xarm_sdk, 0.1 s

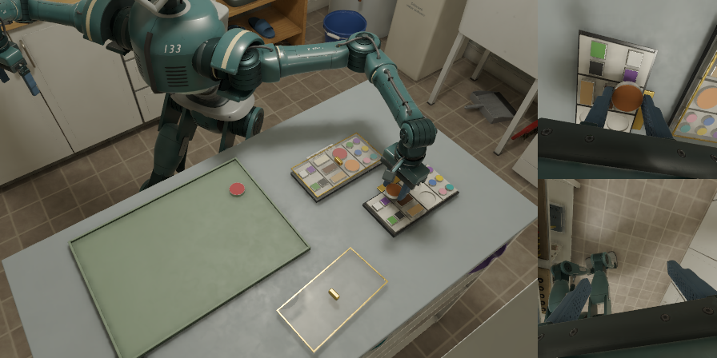R 310 -367 170, 0 0 -100, 0 -100 0, 110. L 84 689 69, 0 -1 -100, -47 -88 1, 42. Base. Camera 812 702 958, -54 -28 -79, -47 88 0
right.set_servo_cartesian([310.2, -366.8, 170.0, -180.0, 0.0, 0.0])
right.set_gripper_position(850)
left.set_servo_cartesian([84.4, 689.2, 68.8, 179.6, -0.3, -28.0])
left.set_gripper_position(328)
base.move(0.0, 0.0, 0.0)

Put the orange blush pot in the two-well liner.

right.set_servo_cartesian([310.4, -366.6, 170.0, -180.0, 0.0, 0.0])
left.set_servo_cartesian([55.1, 742.6, 66.8, 179.9, 0.2, -28.1])
left.set_gripper_position(251)
base.move(-0.1, 0.0, 0.0)
